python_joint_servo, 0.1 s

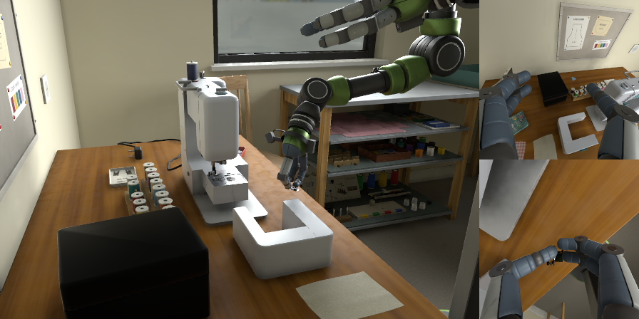R joints -4 -11 92 38 -50 115, 449 -142 37, 12 2 -99, -64 -76 -9, 3, tips 0 -11 129, 12 6 129, -12 11 131. L joints 16 -15 137 64 -78 51, 520 190 420, 93 -13 -34, -14 -99 0, 86, tips 0 52 146, 12 -51 146, -12 -51 146. Torso joints 728. Base. Camera 721 726 433, -16 -93 -34, -99 17 0
right.servo_j([-0.064, -0.192, 1.600, 0.668, -0.879, 2.012])
right.gripper.move(0.003)
right.move_thumb(0.000, -0.011, 0.129)
right.move_index(0.012, 0.006, 0.129)
right.move_middle(-0.012, 0.011, 0.131)
left.servo_j([0.277, -0.261, 2.389, 1.112, -1.369, 0.889])
left.gripper.move(0.086)
left.move_thumb(0.000, 0.052, 0.146)
left.move_index(0.012, -0.051, 0.146)
left.move_middle(-0.012, -0.051, 0.146)
torso.move(0.728)
base.move(0.000, 0.000, 0.000)

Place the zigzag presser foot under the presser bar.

right.servo_j([-0.001, -0.170, 1.611, 0.794, -1.186, 1.487])
right.gripper.move(0.000)
right.move_thumb(0.000, -0.009, 0.128)
right.move_index(0.012, 0.007, 0.129)
right.move_middle(-0.012, 0.007, 0.129)
left.move_thumb(0.000, 0.052, 0.145)
